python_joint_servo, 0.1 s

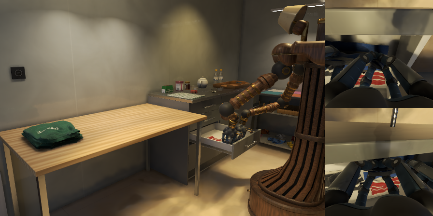R joints 60 41 -120 104 33 -65 17, 512 -45 519, 17 25 -95, 66 69 30, 4, tips 0 -12 175, 9 -3 173, -3 11 174, -13 2 174. L joints 44 53 -122 102 35 -71 35, 527 82 518, 17 -1 -98, -70 71 -13, 0, tips 0 5 180, 11 -1 181, -3 -14 182, -14 -8 180. Torso joints 249. Base. Camera -430 1926 1319, 68 -70 -22, -72 -70 0
right.servo_j([1.039, 0.717, -2.089, 1.823, 0.569, -1.140, 0.292])
right.gripper.move(0.004)
right.move_thumb(0.000, -0.012, 0.175)
right.move_index(0.009, -0.003, 0.173)
right.move_middle(-0.003, 0.011, 0.174)
right.move_ring(-0.013, 0.002, 0.174)
left.servo_j([0.760, 0.931, -2.122, 1.788, 0.612, -1.242, 0.603])
left.gripper.move(0.000)
left.move_thumb(0.000, 0.005, 0.180)
left.move_index(0.011, -0.001, 0.181)
left.move_middle(-0.003, -0.014, 0.182)
left.move_ring(-0.014, -0.008, 0.180)
torso.move(0.249)
base.move(0.000, 0.000, 0.000)

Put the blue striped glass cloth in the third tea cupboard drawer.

right.servo_j([1.043, 0.723, -2.083, 1.816, 0.595, -1.121, 0.271])
right.gripper.move(0.000)
right.move_thumb(0.000, 0.011, 0.158)
right.move_index(-0.022, 0.000, 0.148)
right.move_middle(0.000, -0.022, 0.148)
right.move_ring(0.021, 0.000, 0.147)
left.servo_j([0.753, 0.931, -2.115, 1.779, 0.615, -1.241, 0.599])
left.move_thumb(0.000, -0.002, 0.173)
left.move_index(-0.005, 0.000, 0.168)
left.move_middle(0.000, 0.006, 0.168)
left.move_ring(0.004, -0.001, 0.169)
